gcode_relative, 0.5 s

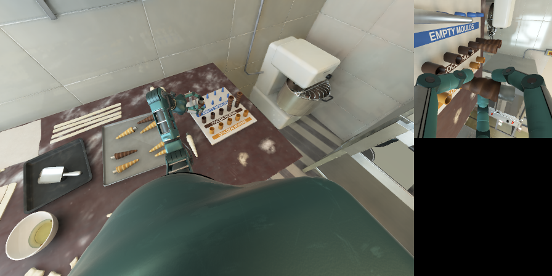R 559 -244 933, -7 -92 -39, -46 -32 83, 34, tips 0 -25 151, 21 12 151, -23 13 151. Base. Camera 89 -32 1472, 44 -24 -86, -48 -88 0

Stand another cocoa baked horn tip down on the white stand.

G91 G1 X-6.1 Y-9.0 Z-1.1 A-4.4 B1.2 C-0.1 S19.4
